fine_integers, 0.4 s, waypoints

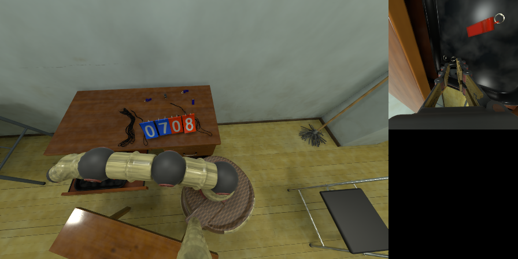R 669 545 35, 45 -14 -88, -75 49 -45, 19. Base. Camera 30 157 937, 39 -32 -86, -63 -78 1
66938,54533,3533,-13549,24060,-4956,1915,0,0,0

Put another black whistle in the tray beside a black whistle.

67136,54553,3560,-13492,24070,-4940,3130,41,29,3
